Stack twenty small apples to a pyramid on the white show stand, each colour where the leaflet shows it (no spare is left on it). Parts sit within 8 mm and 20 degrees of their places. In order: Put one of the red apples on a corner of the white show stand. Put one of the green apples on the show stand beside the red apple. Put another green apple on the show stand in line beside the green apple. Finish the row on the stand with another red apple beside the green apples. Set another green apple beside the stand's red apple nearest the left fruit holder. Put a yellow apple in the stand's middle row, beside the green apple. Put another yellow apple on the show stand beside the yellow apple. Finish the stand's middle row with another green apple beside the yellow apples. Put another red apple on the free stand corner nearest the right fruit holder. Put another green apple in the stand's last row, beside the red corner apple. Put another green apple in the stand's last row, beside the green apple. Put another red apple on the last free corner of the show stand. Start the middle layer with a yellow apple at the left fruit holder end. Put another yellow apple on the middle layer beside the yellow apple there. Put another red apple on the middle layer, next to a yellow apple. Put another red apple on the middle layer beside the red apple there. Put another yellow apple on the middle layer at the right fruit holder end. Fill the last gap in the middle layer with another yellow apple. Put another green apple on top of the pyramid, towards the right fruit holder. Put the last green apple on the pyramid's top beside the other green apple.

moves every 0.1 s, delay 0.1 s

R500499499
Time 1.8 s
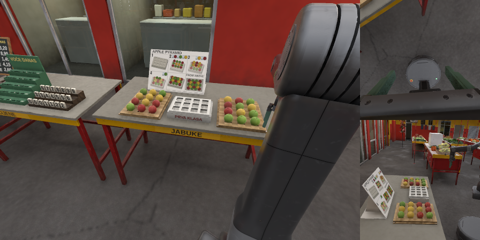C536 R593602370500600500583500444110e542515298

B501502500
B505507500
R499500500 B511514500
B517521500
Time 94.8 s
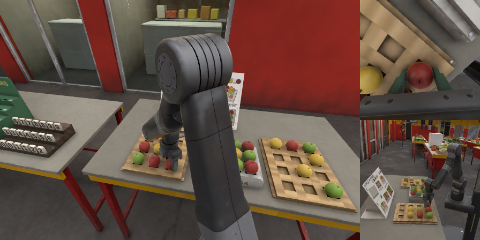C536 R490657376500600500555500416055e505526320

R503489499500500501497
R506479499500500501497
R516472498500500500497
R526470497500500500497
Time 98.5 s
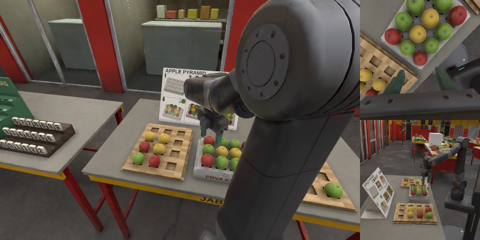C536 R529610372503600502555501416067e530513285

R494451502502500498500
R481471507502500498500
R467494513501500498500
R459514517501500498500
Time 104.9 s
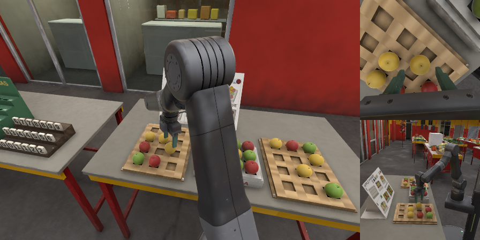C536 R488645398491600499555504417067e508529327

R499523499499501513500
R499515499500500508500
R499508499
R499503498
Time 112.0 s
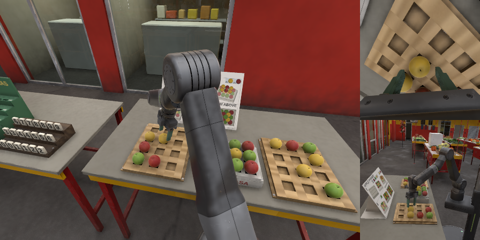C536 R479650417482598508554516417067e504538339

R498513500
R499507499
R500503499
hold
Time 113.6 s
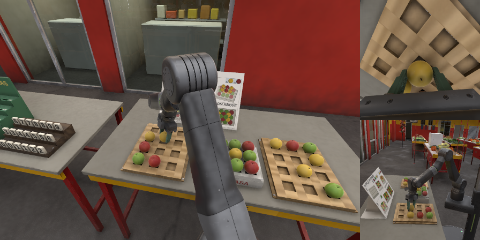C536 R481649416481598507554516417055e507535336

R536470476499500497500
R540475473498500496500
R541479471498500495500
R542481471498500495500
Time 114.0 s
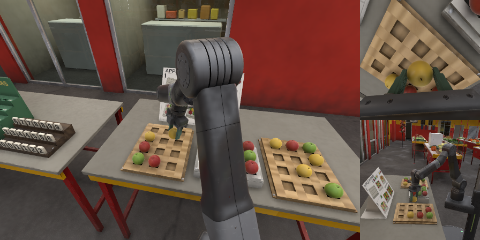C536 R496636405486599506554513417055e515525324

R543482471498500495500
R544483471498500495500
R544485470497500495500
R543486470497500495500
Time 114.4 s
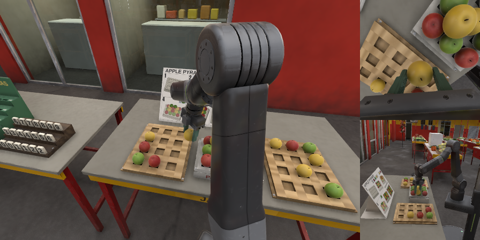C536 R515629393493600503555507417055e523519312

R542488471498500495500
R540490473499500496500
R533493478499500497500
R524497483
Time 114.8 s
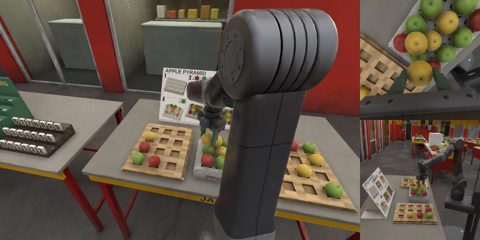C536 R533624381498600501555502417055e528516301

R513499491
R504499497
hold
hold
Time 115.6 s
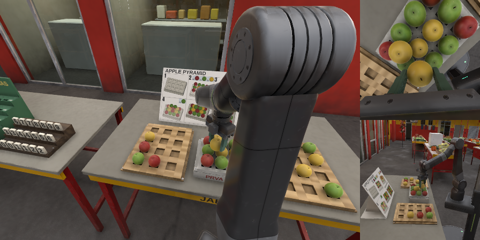C536 R537631378500600500555500416055e529517305

R500514499500500499500
R501508499500500499512
R501503499500500500500
hold
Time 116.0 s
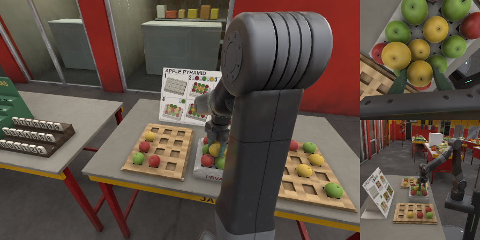C536 R537637378501600500555499416055e528518308

hold
R500498499
R499487499
R497475500
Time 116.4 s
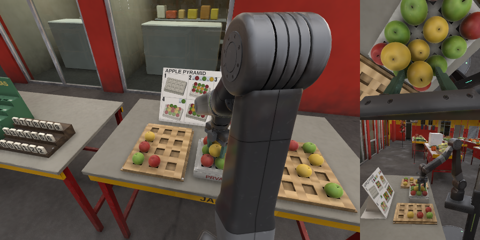C536 R537636378500600500555499416067e528517306

R486468504500500499500
R472468507500500498500
R460477511500500497500
R454488513500500496500
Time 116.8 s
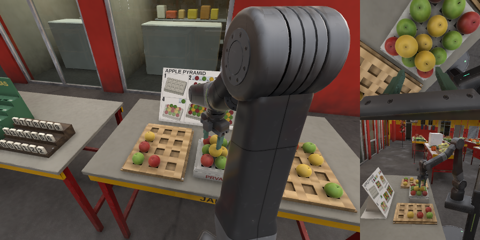C536 R529622381503600500555498416067e526516302

R450498514500500496500
R450503514500500496500
R451506514500500495500
R451508513500500495500
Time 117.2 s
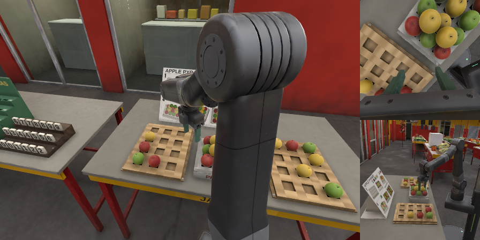C536 R507622387510599499554494416067e516519309

R451511513500500495500
R452512513500500495500
R452513513501500495500
R453514513500500495500
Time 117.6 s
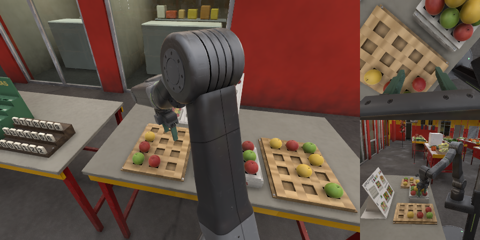C536 R485627393519598499553489416067e502526319

R453516513500499495500
R454518513500499496500
R456520512500500497500
R461522512501500497500
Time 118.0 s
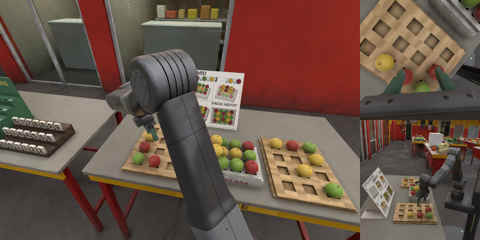C536 R464635399527596499553484416067e486538328

R472522509501500498500
R484519505500500499500
R494510502
hold
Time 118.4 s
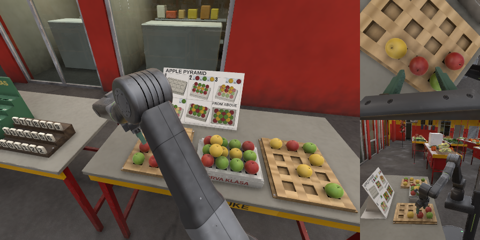C536 R453644403530595499552483416067e479546333

R500500499
hold
hold
hold
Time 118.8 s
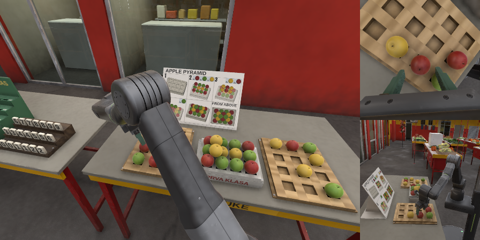C536 R452644403530596499552483416067e479546333

R502499500
hold
hold
hold
R504510498
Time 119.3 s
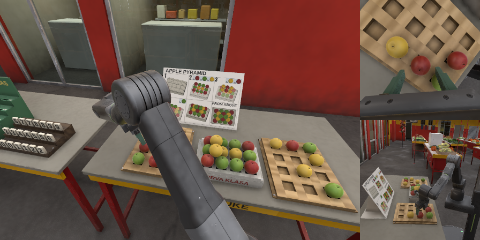C536 R453644403529596499552483416067e479546333

R508520498
R508522498
R507519498
R505513499
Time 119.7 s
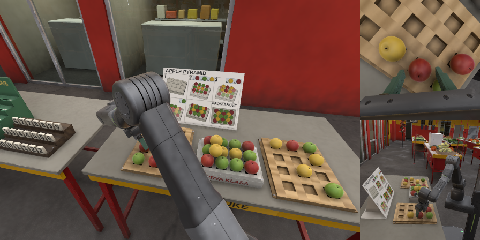C536 R455653402530596499552483416067e478548335

R503507500
R502503499
hold
hold
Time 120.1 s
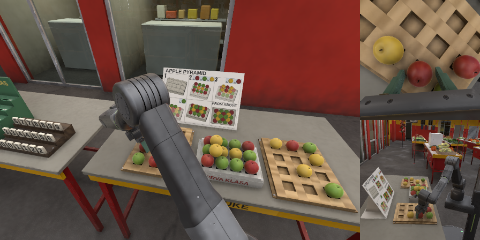C536 R456655402530596499552483416067e478549335

R500499500500500500485
hold
hold
R501499499
hold
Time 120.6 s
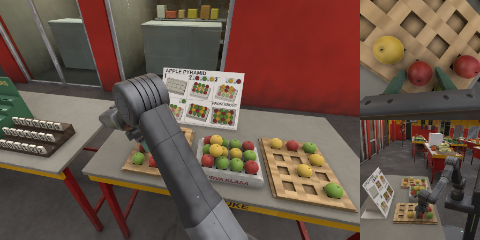C536 R456655402530596499552483416056e478549335

hold
R501497500
R500487500500500500497
R500476499500500501497
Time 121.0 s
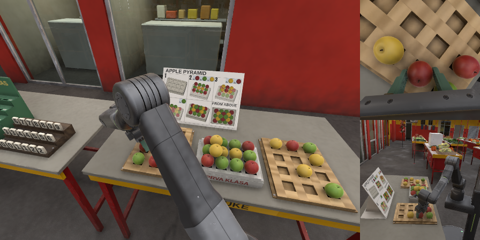C536 R456653402530595499552483416055e478548335

R507466497500500501497
R517460497500500501500
R529462496500500502500
R537468494500500503500
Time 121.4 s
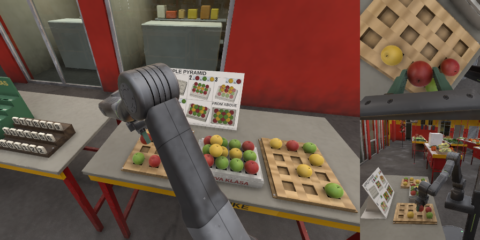C536 R463637401527596499553484416055e487539329

R542474494500500503500
R544478494500500503500
R546481494500500504500
R547483493500500504500
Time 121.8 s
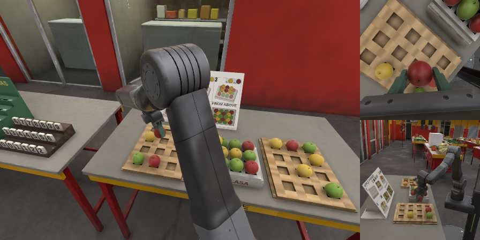C536 R482627399521598499554488416055e501529322

R547485493500500504500
R547486493500500504500
R548488493500500504500
R548489493500500504500
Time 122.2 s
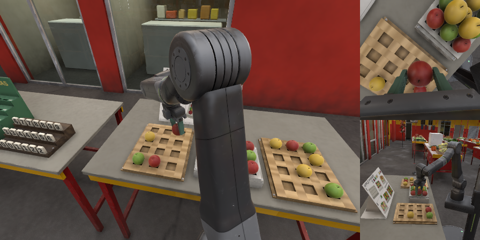C536 R503622396515599500554492417055e513522316

R548491493500500504500
R548492493500500504500
R549493493500500504500
R549494493500500504500
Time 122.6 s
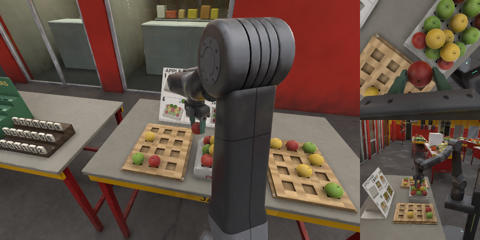C536 R524618393507600500555496417055e523519310

R549496493500500503500
R549499493500500503500
R547503493500500503500
R543507494500500502500
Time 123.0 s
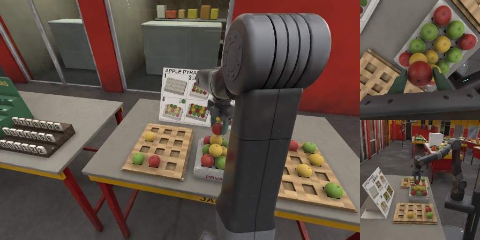C536 R546618391502600500555499417055e531518309

R532512496500500501500
R519515497500500501500
R508510498
hold
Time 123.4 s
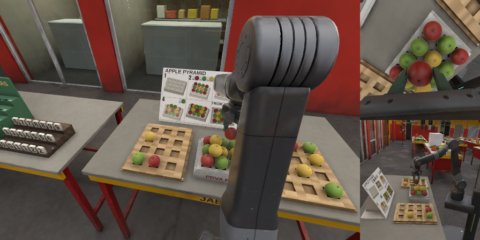C536 R555624390500600500555500417055e534519312

hold
hold
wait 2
R499499498
hold
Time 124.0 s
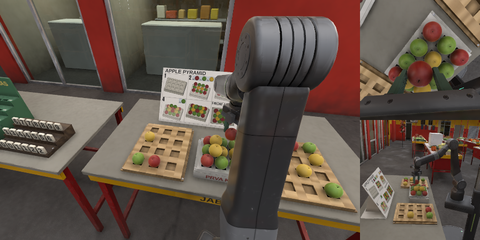C536 R555624389500600500555500417055e534519312

hold
hold
R501511500
R501523500501500500500
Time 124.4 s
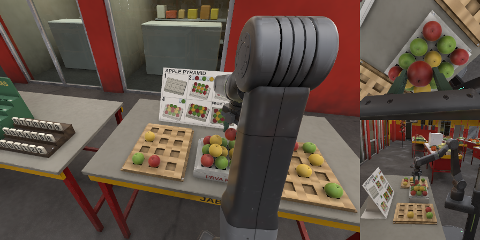C536 R555626390500600500555500417055e534519313

R500525500
R500521499
R500514499
R500508499500500500512
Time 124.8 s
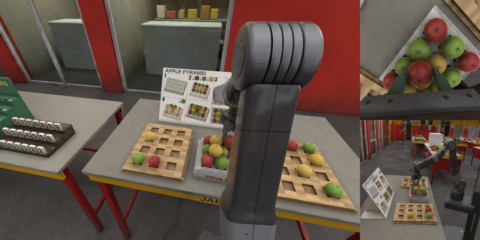C536 R555635390500600500555500417055e534521318

R500503499
hold
R500500499
hold
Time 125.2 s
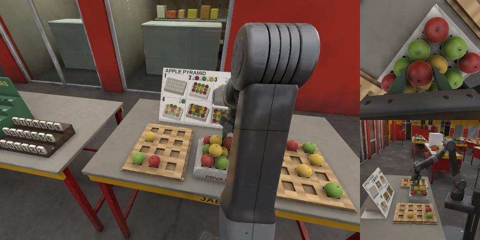C536 R555636390500600500555500417068e534522319

hold
R500497499
R500487499
R497475498
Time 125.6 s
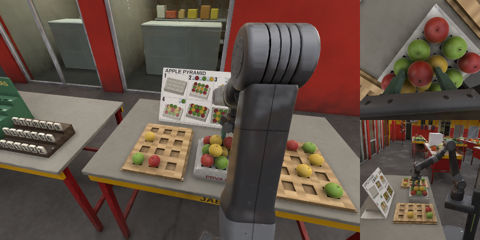C536 R555634390500600500555500417067e534521317

R486468496501500500500
R473467494502501499500
R460476492502500498500
R453488491503500498500
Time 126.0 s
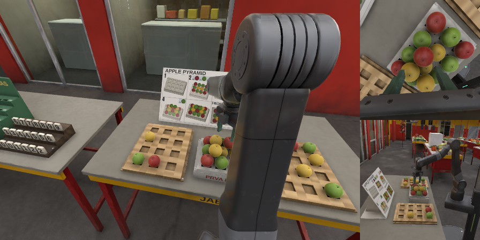C536 R544621388502600503555501416067e530517307

R450498491503500498500
R449503491503500498500
R449506491504500497500
R450508491505500497500
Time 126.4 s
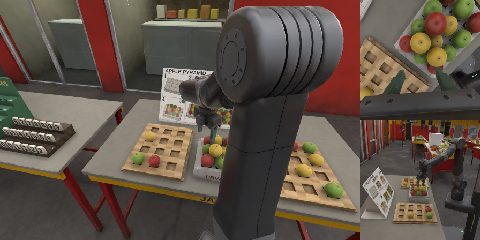C536 R521622384507599508555503416067e524516301

R451510491504500498500
R451512492504500498500
R451514493504500498500
R451514493504500498500
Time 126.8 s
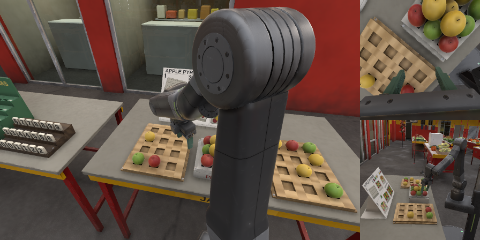C536 R499627381511598514555506417067e517517301

R452516492504500498500
R453518493504499498500
R456521494503500498500
R460522495502500499500
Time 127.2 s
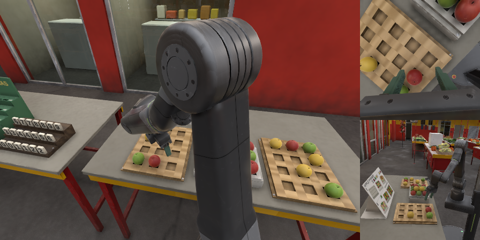C536 R478635378515597520555508417067e505520305

R471521497502500499500
R483519499
R493511500
R498503500
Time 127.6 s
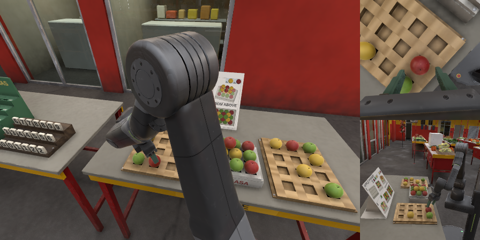C536 R469643377517596521555509417067e497524309

hold
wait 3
R502499500
hold
R502500500
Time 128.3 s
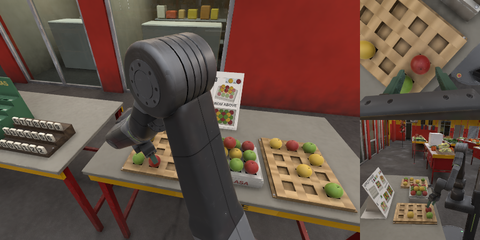C536 R469643377516596521555509417067e497524309

hold
hold
hold
R502511502
R504522504501499500500
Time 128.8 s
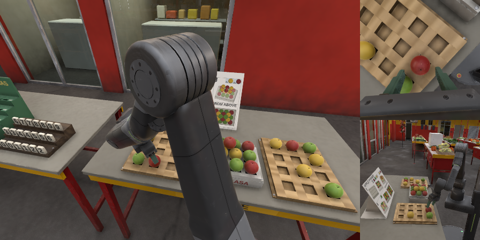C536 R469644378516596521555509417067e496525310

R505524505
R504519503
R503513502500500499500
R503508501
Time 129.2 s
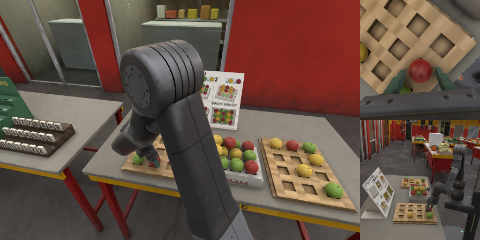C536 R471654379517596522556509418067e492528315

hold
R501500500
hold
R500500500501500501485
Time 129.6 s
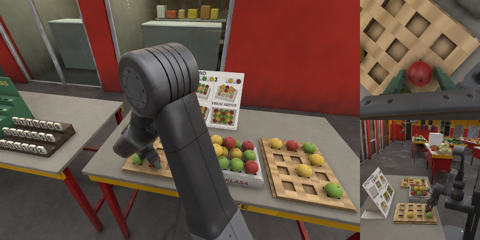C536 R471655380517596522556509418067e491529316

hold
R501499499500500500500
hold
hold
